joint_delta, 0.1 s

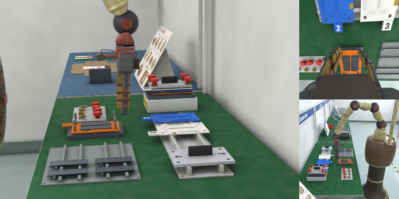R joints -5 32 43 80 6 28 0, 576 57 888, -6 4 -100, -1 -100 -4, 62. Torso joints 385. Base. Camera 469 -1563 1277, 12 97 -22, 99 -12 -2

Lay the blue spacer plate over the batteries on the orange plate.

R486560460426471540541536 B500500500
